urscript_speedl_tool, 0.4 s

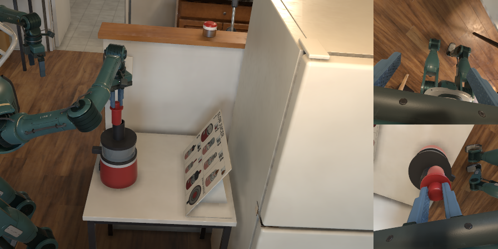R -196 851 1364, 0 100 0, -78 0 -63, 22. L -568 858 1612, 0 100 0, 61 0 -79, 110. Base. Camera 1260, 5 56 83, 100 -9 0

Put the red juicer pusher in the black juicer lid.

speedl(in_tool([-0.066, -0.057, 0.011, 0.00, 0.00, 0.00]), a=5) # right
rq_move(254) # right
speedl(in_tool([0.000, 0.000, 0.000, 0.00, 0.00, 0.00]), a=5) # left
rq_move(0) # left
set_base([0.000, 0.000, 0.000])
